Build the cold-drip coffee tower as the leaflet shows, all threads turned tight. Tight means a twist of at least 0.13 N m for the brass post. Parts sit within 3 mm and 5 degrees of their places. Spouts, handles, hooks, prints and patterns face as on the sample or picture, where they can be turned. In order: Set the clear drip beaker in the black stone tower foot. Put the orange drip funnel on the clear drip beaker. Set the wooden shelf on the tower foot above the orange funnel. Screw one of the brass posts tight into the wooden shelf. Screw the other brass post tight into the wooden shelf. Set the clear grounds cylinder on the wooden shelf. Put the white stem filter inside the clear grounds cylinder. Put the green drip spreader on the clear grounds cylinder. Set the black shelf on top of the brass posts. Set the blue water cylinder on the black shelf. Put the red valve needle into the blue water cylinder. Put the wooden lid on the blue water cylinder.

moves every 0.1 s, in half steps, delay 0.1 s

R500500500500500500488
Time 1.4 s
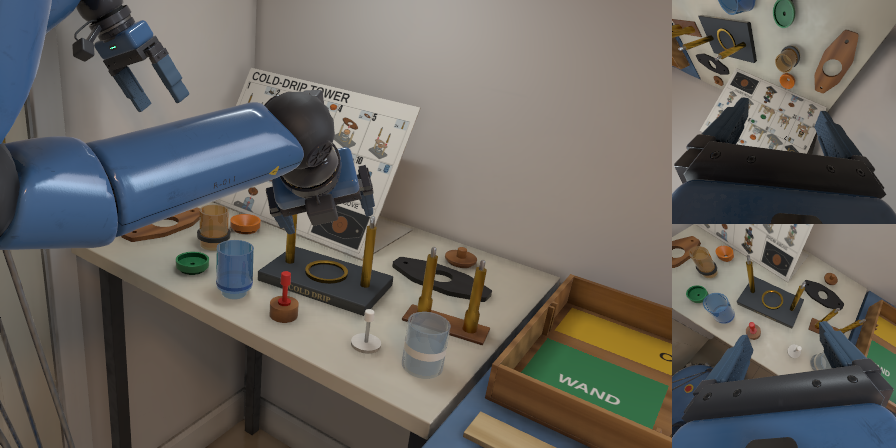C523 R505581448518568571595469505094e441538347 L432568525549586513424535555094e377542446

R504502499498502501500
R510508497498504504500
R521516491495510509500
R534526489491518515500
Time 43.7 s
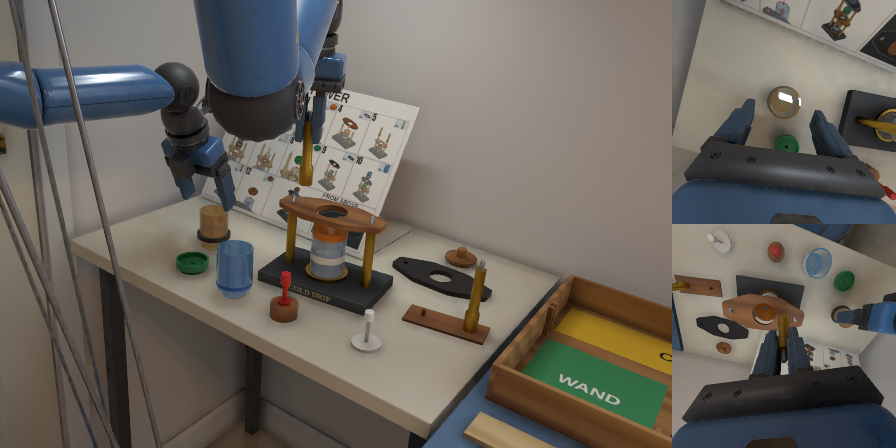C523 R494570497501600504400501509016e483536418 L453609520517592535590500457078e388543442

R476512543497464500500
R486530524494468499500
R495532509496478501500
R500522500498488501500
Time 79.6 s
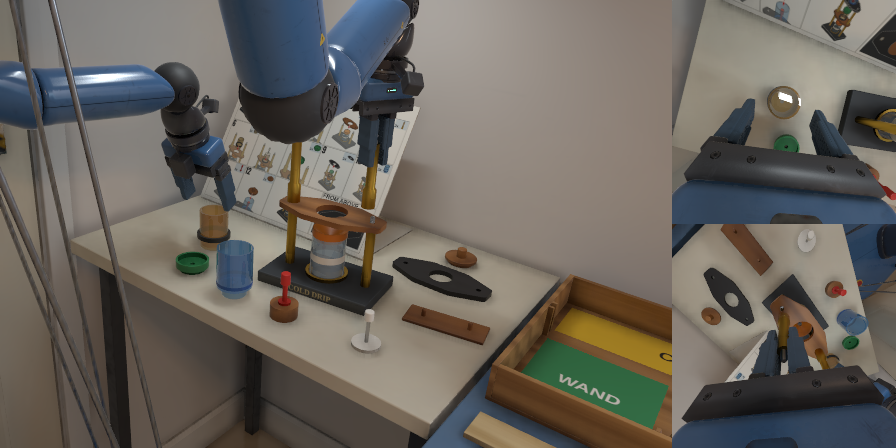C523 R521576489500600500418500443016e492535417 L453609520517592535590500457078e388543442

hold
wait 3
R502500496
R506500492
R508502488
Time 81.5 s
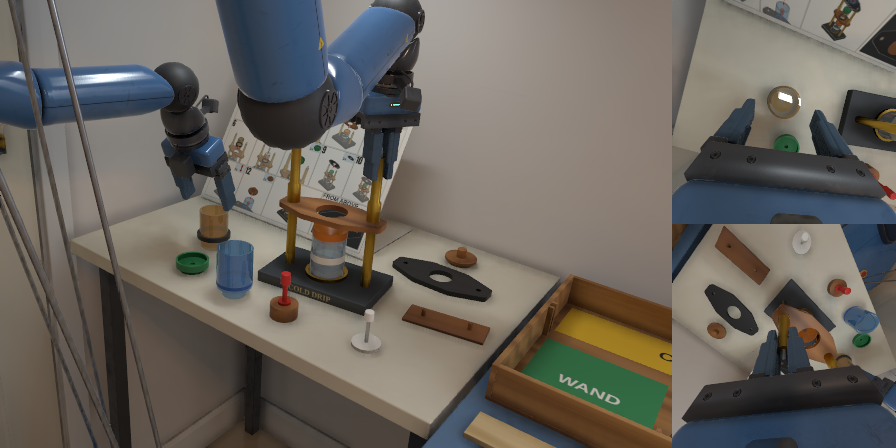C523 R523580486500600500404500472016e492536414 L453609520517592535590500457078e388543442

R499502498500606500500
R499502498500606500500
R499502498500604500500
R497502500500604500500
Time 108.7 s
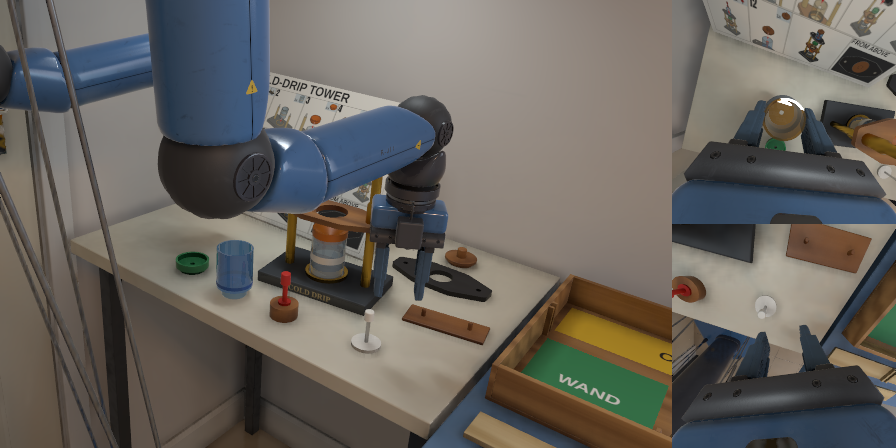C523 R531607445500600500600500495044e479543384 L466592524518592534588500453050e398543452

L607480510500508500500
L604480507500506500500
L603476503500506500500
L600474493500508497500
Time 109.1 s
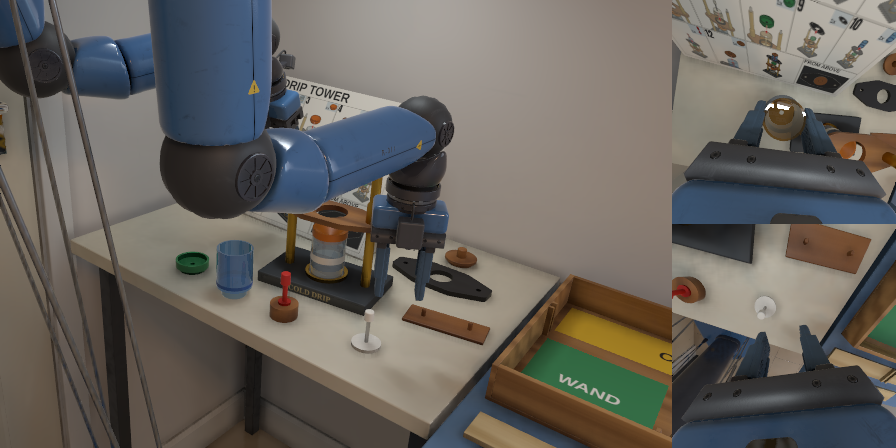C523 R531607445500600500600500495044e479543384 L489588526519593533586501449050e415538462

L588470469500510497500
L569468443500510500500
L540466420500510500500
L518466405500510500500
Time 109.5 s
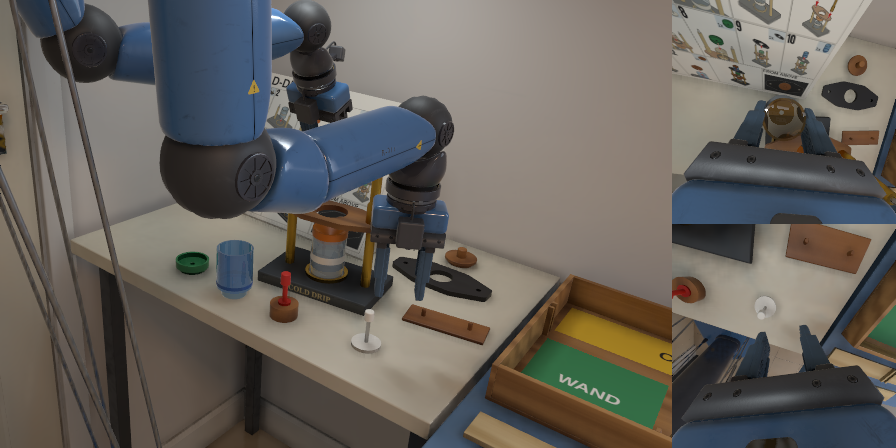C523 R531607445500600500600500495044e479543384 L506582520521593532583500444050e423535463

L502474405500510500500
L498486416500510500500
L499514442499508498500
L501536463499506498500
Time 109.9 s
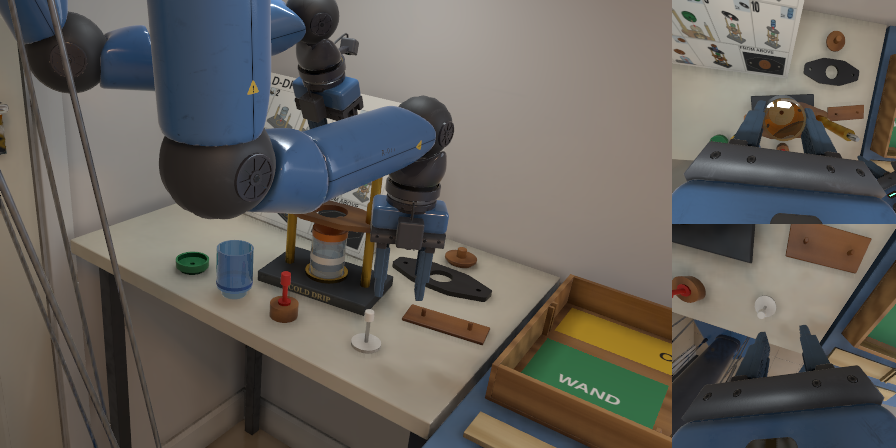C523 R531607444500600500600500495044e479543384 L508577498524592530577500437050e419538454

L500536482500504500500
L499526496
L500512500
hold
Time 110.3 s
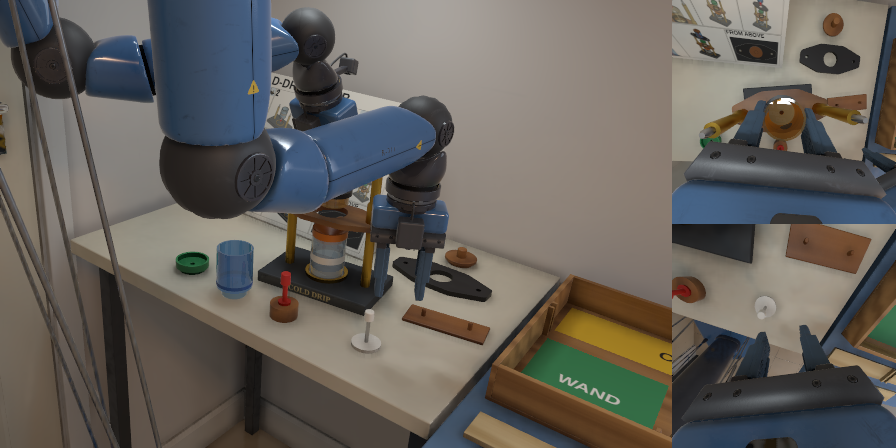C523 R531607445500600500600500495044e479543384 L508584495525592529576500435050e418538453

hold
hold
L500500500
hold
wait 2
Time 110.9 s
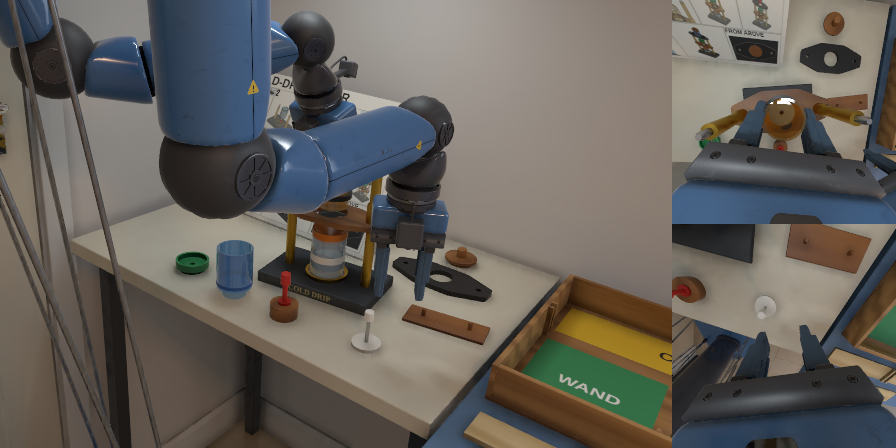C523 R531607445500600500600500495044e479543384 L508584495525592529576500435050e418538453

L500506500
L500512500
L498512501
L498510501
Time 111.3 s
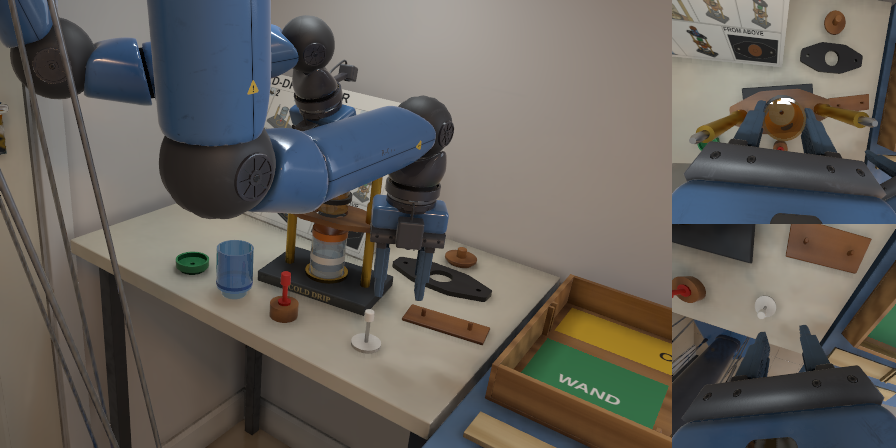C523 R531607445500600500600500495044e479543384 L508586495525592529576500435050e418538453

L500510500
L500510500
hold
hold
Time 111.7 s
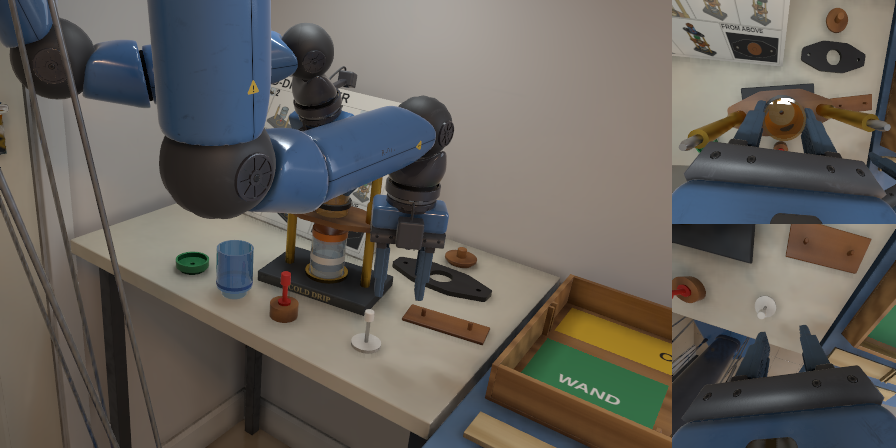C523 R531607445500600500600500495044e479543384 L508588495525592529576500435050e417538453

hold
L500506500
L500512500
L500514500
L499514498500502500514
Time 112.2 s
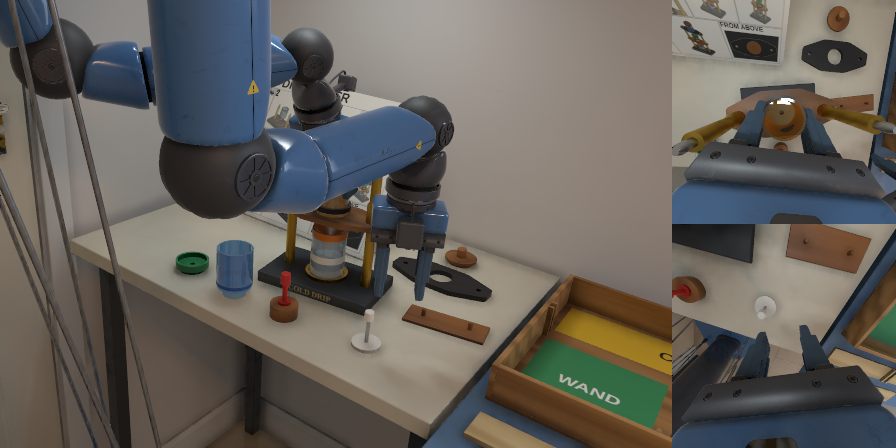C523 R531607445500600500600500495044e479543384 L508590495525592529576500435050e417538453

L499508498
hold
hold
hold
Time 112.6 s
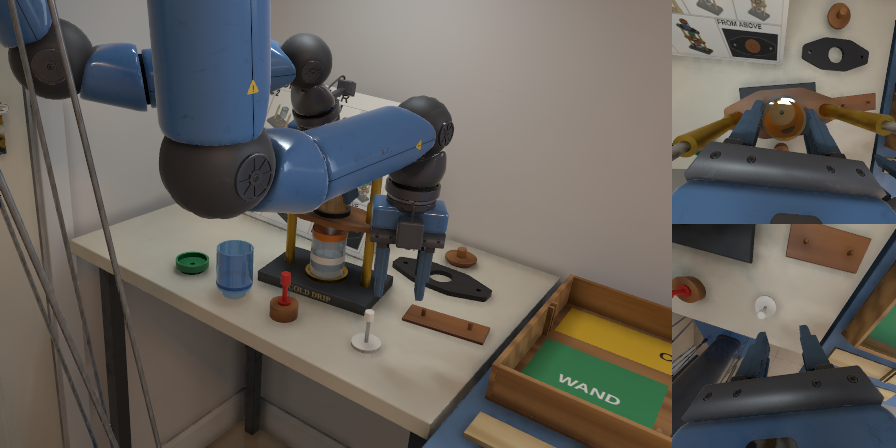C523 R531607445500600500600500495044e479543384 L508592495525592529575500434064e417539453

hold
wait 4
L497492497
R498500501 L495480494
R491506505500498500500 L491462489
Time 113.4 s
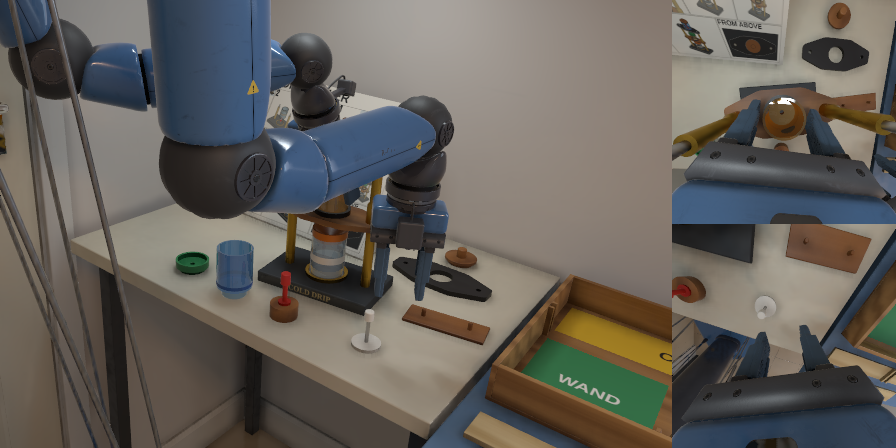C523 R531607445500600500600500495044e479543384 L507590495525592529576500434064e416539453

R485514510500494500500 L486448483
R473524517500488500500 L481438480500498500500
R463530525500484500500 L475438476500498500516
R468526521500486500500 L466462474500498500500
